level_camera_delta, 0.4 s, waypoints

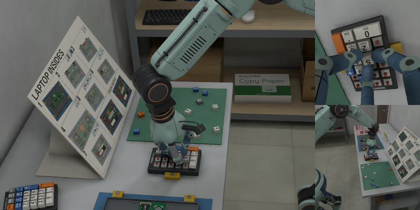R -23 914 1028, 19 98 12, -81 22 -54, 15, tips 0 -16 147, 13 8 146, -14 8 146. Base. Camera 960, -5 59 81, 100 8 0

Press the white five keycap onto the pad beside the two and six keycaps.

R500503500500500500496t500502499i498498499m501499499 B500500500
